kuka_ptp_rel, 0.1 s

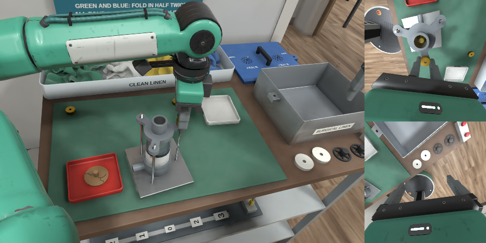R joints 107 44 -88 100 -75 102 -122, 571 -221 259, 0 0 -100, 0 -100 0, 110. L joints 99 49 -86 119 101 -96 -10, 486 194 178, -1 -1 -100, 99 16 -1, 23. Torso joints 590. Base. Camera 77 190 591, 70 1 -72, 13 -98 12

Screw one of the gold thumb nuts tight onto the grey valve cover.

R: PTP_REL {A1 0.03, A2 -0.03, A3 0.01, A4 -0.05, A5 0.02, A6 0.03, A7 -0.01}
L: PTP_REL {A1 -0.71, A2 0.00, A3 0.87, A4 -0.18, A5 -0.18, A6 -0.59, A7 -11.88}
L: GRIP(13.1)
